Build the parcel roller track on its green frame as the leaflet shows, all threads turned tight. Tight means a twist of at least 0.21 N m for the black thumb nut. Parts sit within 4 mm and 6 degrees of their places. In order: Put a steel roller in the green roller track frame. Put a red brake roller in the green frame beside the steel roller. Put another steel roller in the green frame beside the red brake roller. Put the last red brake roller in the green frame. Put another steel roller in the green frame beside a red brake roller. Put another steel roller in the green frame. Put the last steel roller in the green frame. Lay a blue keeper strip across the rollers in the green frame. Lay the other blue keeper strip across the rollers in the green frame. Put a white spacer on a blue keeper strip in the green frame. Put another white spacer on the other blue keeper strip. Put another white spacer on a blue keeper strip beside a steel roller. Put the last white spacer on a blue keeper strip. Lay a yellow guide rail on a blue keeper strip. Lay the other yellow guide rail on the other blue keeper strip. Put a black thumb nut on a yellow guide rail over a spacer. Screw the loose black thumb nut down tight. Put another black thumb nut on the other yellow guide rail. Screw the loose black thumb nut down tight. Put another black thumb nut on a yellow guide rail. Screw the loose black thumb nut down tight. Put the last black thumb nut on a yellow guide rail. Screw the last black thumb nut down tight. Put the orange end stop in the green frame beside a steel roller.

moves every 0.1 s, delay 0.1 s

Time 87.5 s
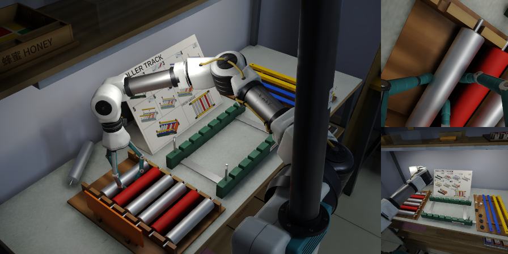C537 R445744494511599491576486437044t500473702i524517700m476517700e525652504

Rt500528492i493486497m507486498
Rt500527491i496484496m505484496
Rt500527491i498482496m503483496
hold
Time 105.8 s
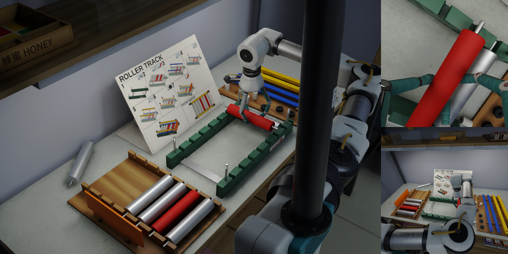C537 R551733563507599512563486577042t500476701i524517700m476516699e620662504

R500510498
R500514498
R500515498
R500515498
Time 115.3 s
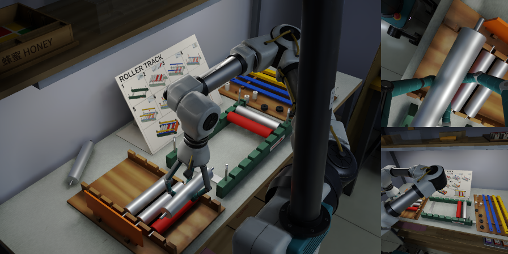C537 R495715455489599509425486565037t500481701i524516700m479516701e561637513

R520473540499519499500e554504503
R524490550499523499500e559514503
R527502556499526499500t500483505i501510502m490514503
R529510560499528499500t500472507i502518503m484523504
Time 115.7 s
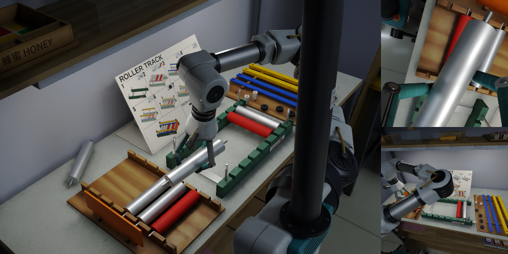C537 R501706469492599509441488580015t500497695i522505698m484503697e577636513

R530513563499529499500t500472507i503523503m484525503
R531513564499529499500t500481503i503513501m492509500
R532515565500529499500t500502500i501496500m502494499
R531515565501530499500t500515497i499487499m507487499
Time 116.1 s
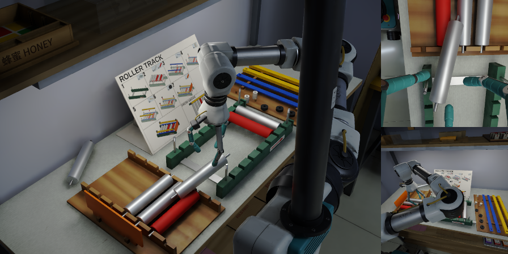C537 R512711490496600509471491595065t500463704i525529701m468527701e596646512

R527513555501525499500t500519496i498488498m508489499e535517489
R517507533501516499500i498493499
R507502513t500505499
Rm501499500
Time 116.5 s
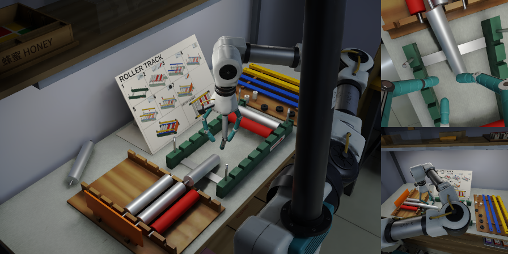C537 R521715507499600509496491600035t500483700i523514700m476514699e609653509

hold
R500499498500500500500
hold
hold
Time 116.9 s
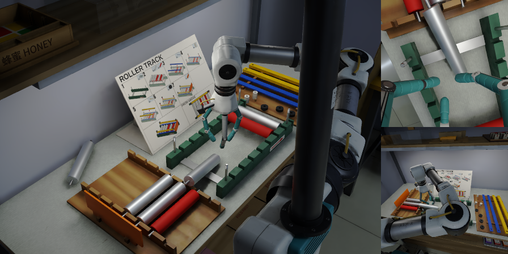C537 R521715507500600510497490599033t500485700i523513700m477514699e609652509

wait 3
R500499499500499500500t500496500i495497500m505497500
R497501498499494501500t500488500i501500500m499500500
R493504498497486502500t500484500i506504500m494503500
R487509497496475505500t500487500i509505500m491505500
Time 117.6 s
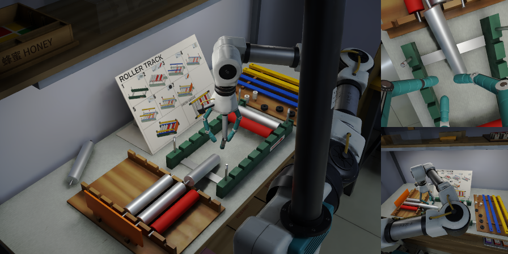C537 R521715507499600509495491599033t500479700i521512700m479512699e609653509

R483513497494466507500t500493500
R479517497494458509500
R476518497495454511500
R477518497496454513500
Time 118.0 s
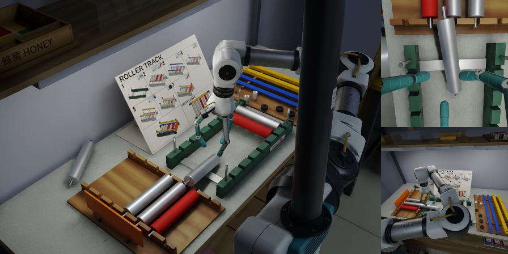C537 R515720506491600501462496592055t500466700i529517700m470517700e610655508

R479516497497459513500
R484515497498466512500
R487514498500474509500
R492514498500484506500e502503500
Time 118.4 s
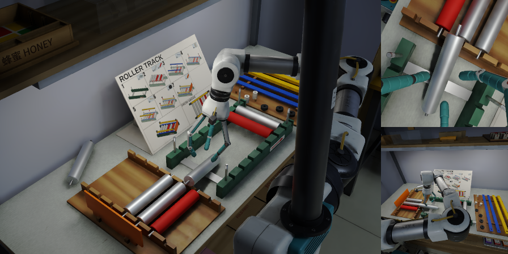C537 R507725505479597489424491564055t500466700i529517700m470517700e611659508

R496514498500492503500e502501499
R499510498500497502500
hold
R500501498
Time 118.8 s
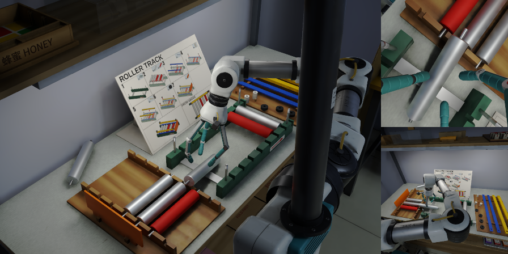C537 R504730505476596486416486552055t500466700i529517700m470517700e611659508

hold
hold
R500505499
R499512499500500499500
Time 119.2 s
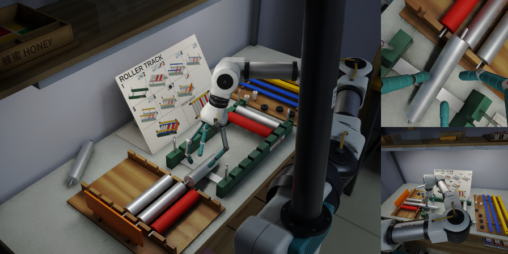C537 R504731505475596486416486552055t500466700i529517700m470517700e611659508

R499519499
R499521499
R500519499
R501516498
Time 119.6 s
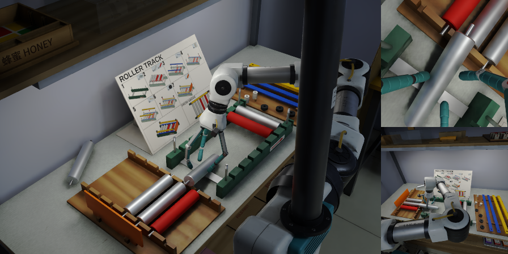C537 R504737505476596486416487552056t500466700i529517700m470517700e610660509

R501510498
hold
hold
hold
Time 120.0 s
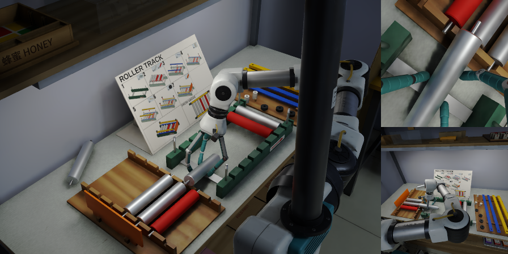C537 R504741505476596486416487552055t500466700i529517700m470517700e610661509

Rt500514500i494496500m507496500
Rt500516500
Rt500517500i493496500m505497500
Rt500519498i491493498m506494499
Rt500522495i489488497m507490498
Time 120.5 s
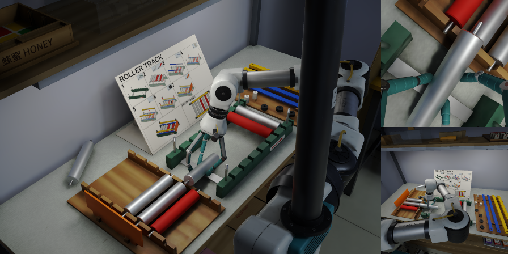C537 R504741505476596486416487552046t500473702i526518700m475518700e610661509

Rt500527492i489483495m509485497
Rt500527491i489478494m510480496
Rt500527491i490474493m510477495
Ri490472493m510474494
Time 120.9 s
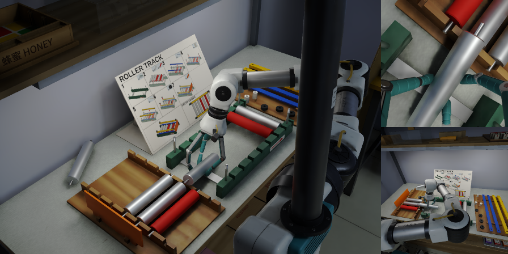C537 R504741505476596486416487552042t500476702i522518700m476517700e610661509

hold
hold
hold
hold
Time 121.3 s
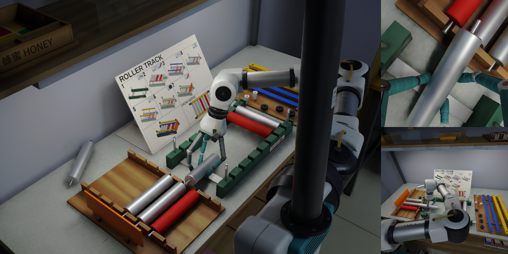C537 R504741505476596486416487552041t500472702i523513699m477513700e610661509

hold
R500497499
hold
Rt500490503i513528506m489524504
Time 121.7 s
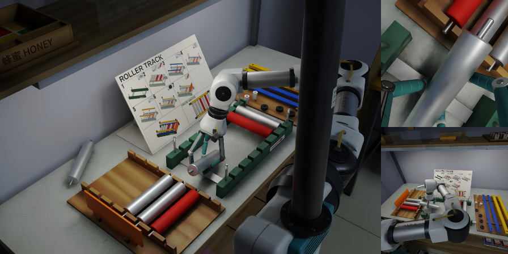C537 R504741505476596486416487552013t500493697i515496695m483498696e610661509

Rt500474508i514530507m486531506
Rt500472507i515531505m486530504
Rt500477503i506508501m498502500
R500497498t500498500i499495500m505484498
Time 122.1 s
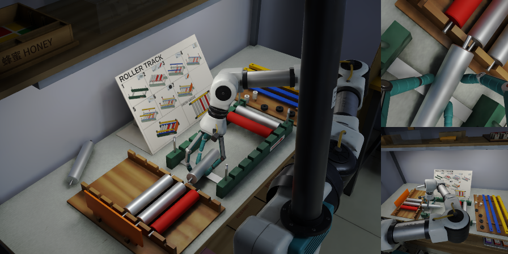C537 R504741505476596486416487552056t500472703i527524701m472527701e610661509

R500488498t500514498i495488499m507482498
R500479498t500519497i494489499m510480497
R500478499t500526494m510482497
Rt500528492i497495499m511482496
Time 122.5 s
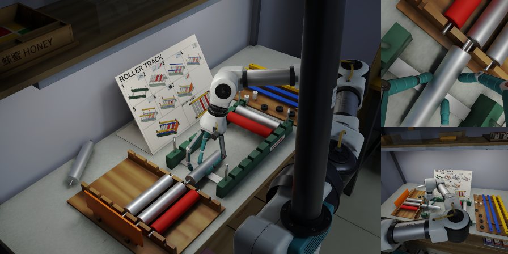C537 R504738505476596486416487552044t500473702i525517700m476514700e610661509

Rt500527490i499498499m507491497
R500499499t500506497i500500499m498507501
Rt500488504i500501500m493514503
Rt500482507m492512503
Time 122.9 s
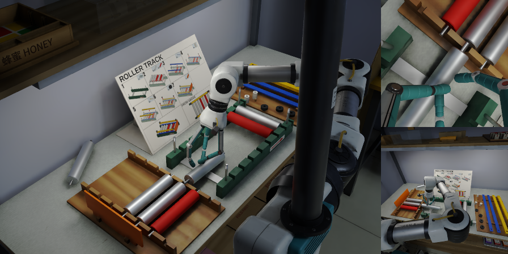C537 R504735505476596486416487552017t500504692i523512699m485500696e610660509

Rt500487505m495507502
hold
hold
R502493504503503498500t500491500i498498500m502499500
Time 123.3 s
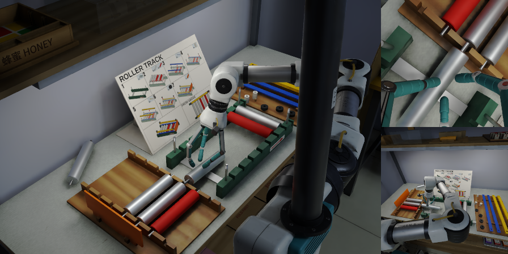C537 R504735505476596486416487552032t500485700i523513699m478513700e610660509

R504488508506507497500t500486500i502501501m497502500
R505486511507509496500t500483500i507504501m492504500
R506489511507509496500i507505500
R504498508505507497500
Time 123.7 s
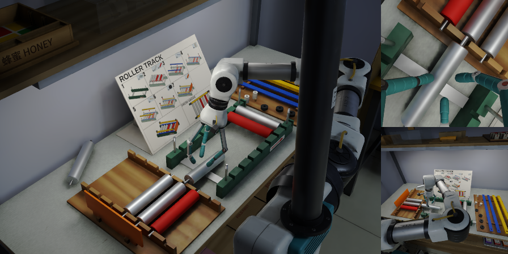C537 R505733508478597492419486556046t500471700i525514700m475515700e610659509

R502505504
R501507500i501500500
hold
hold
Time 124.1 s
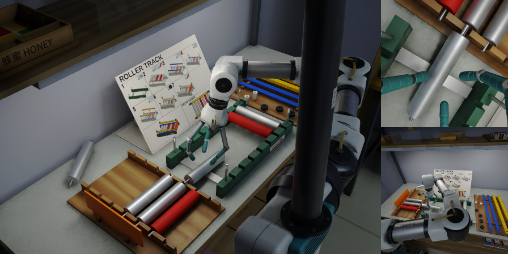C537 R507733510480598497422486561056t500466700i529517700m470517700e610659509

hold
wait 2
R500505498
R500512498
R500519498
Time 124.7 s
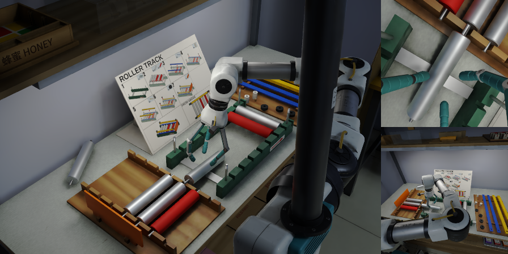C537 R507734510480598497422486561056t500465700i529517700m470517700e610659509

R500520499
R500519499
R500515499
R500510498
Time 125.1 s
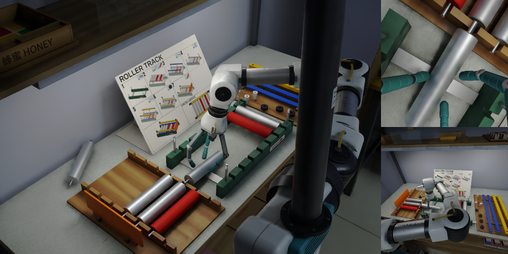C537 R507741510480598497422486561056t500465700i529517700m470517700e609661509

hold
hold
hold
hold
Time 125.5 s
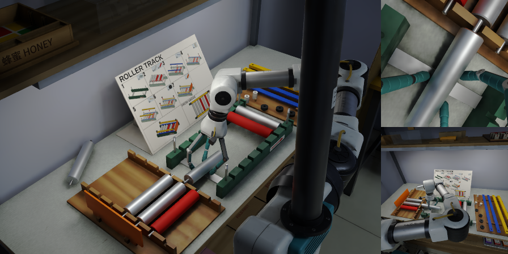C537 R507744510480598497422486561056t500465700i529517700m470517700e609661509

hold
hold
R501499499
hold
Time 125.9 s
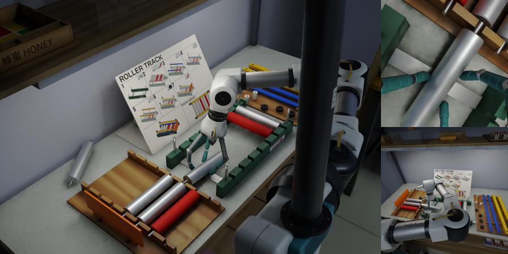C537 R507744510480598497422486561056t500465700i530517700m470517700e609661509

hold
hold
R499499498501501499500
R499500498501503499500
R499500497502504498500
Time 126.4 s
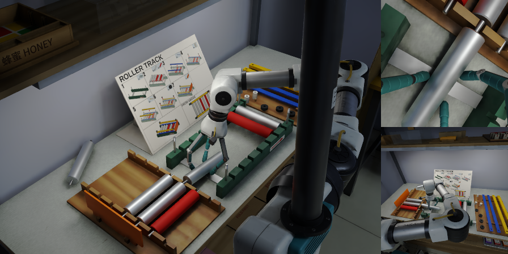C537 R507744510480598497422486561056t500465700i530517700m470517700e609661509

hold
R499500498501503499500
hold
R500499499
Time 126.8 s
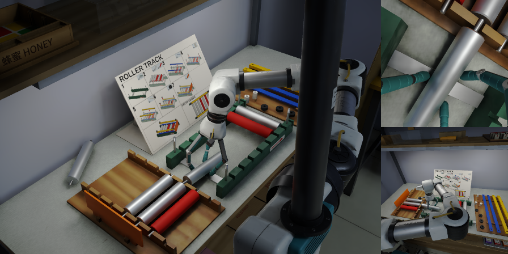C537 R507744510482598500424487564056t500465700i530517700m470517700e608661510

hold
hold
Rt500517500i493496500m507497500
hold
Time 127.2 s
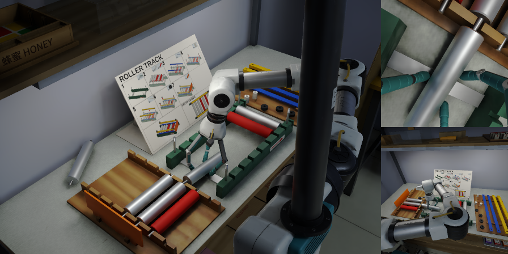C537 R507744510482598500425487565056t500465700i530517700m470517700e608661510

Rt500517500
Rt500520497i493492499m507493499
Rt500524494i490488497m508488497
Rt500527492i488483496m509483496
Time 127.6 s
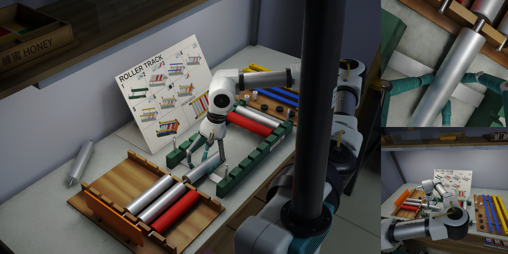C537 R507744510482598500425487565045t500476702i526519701m475519701e608661510

Rt500527491i488478494m510478494
Rt500527491i489475493m509474493
Ri491473493m510473493
hold
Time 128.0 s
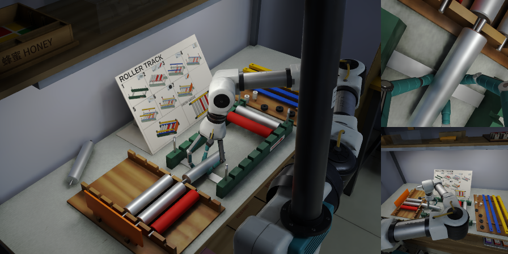C537 R507745510482598500425487565034t500478702i519513699m479513698e608661510

Rt500494502i510514505m492516505
Rt500483505i515530506m487530506
Rt500476505i515531505m485531505
Rt500484502i509516501m492513501
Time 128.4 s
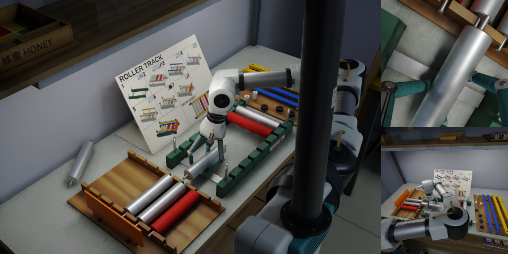C537 R507745510482598500425486565038t500482701i524517701m477517700e608661510

R500493498t500500499i499494499m501494500
R500485498t500512497i493485498m507483498
R500480499t500514497i492485498m513470495
R501484499t500513498m514470493
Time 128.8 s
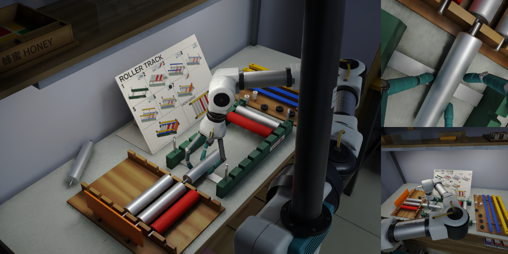C537 R507743510482598500425487565052t500474701i528522700m472522701e608661510

Rt500523496i495489499m514470492
Rt500526493i497493499m512473492
Rt500528492i499499500m508475493
R500501499500500500500t500527491i501502500m503479496
